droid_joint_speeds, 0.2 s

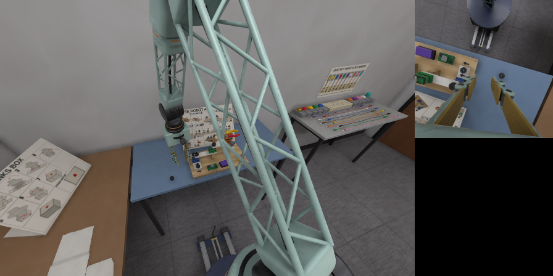R joints -14 37 121 -4 22 9, 654 147 149, 0 -3 -100, -15 99 -3, 47. Torso joints 149. Base. Camera 60 184 826, 71 -23 -66, -31 -95 0

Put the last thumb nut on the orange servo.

[-0.33, 0.23, -0.02, -0.03, -0.21, -0.70, 0.73, 0.000, 0.000, 0.000, 0.00]
